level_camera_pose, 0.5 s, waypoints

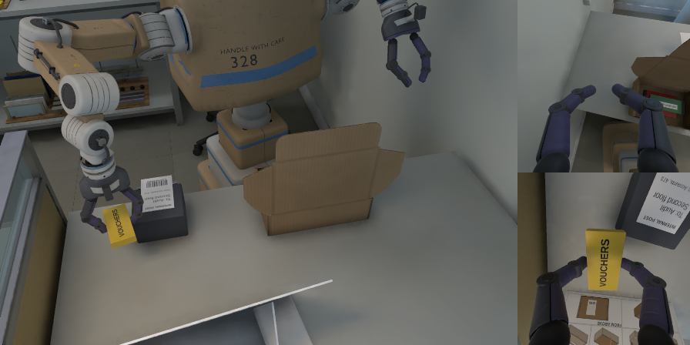R -310 705 625, -1 100 -1, 91 1 42, 44, tips 0 -30 146, 0 30 146. L 340 528 889, 29 76 -58, -90 0 -44, 24, tips 0 21 146, 0 -20 147. Base. Camera 832, -1 67 74, 100 2 0
R423676406499600499591501542044t500500500i500500500 L585632472529576442410500456024t500500500i500500500 B500500500

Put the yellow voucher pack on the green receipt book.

R460676429499600500555501583030t500515495i500476493
